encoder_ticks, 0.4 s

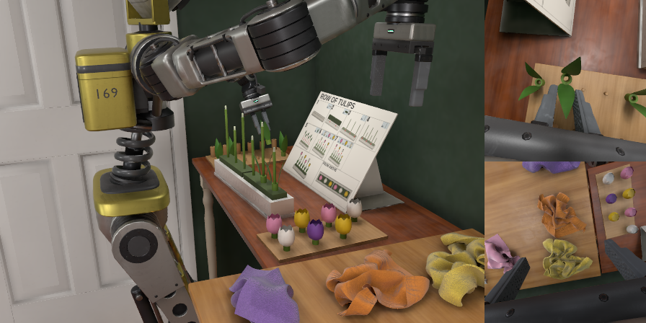R joints 119 65 -100 87 -77 112 -157, 418 -400 392, -8 0 -100, 0 100 0, 110. L joints 73 65 -93 51 -56 69 -120, 479 491 118, 17 -40 -90, -98 5 -20, 24. Torso joints 448. Base. Camera -81 -1122 546, 27 91 -31, 96 -29 -4
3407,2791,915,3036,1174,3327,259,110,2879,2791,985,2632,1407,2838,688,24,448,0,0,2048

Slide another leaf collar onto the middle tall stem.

3407,2791,915,3036,1174,3327,259,110,2975,2838,935,2798,1340,2891,646,0,448,0,0,2048
